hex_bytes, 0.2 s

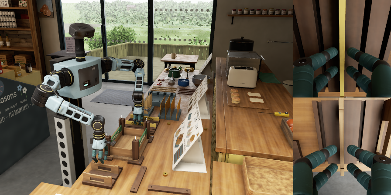R -248 802 1182, 0 100 0, -25 0 -97, 15, tips 19 -16 131, 19 16 131, -19 16 131, -19 -16 131. L -60 855 1750, 0 100 0, -26 0 -97, 15, tips 19 15 131, 19 -15 131, -19 -15 131, -19 15 131. Base. Camera 1676, 0 35 94, 100 0 0

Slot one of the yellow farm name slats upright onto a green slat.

800800800800800800DC6800800800800800800800800800800800800800800800800800800F36800800800800815800800800800800800800800800800
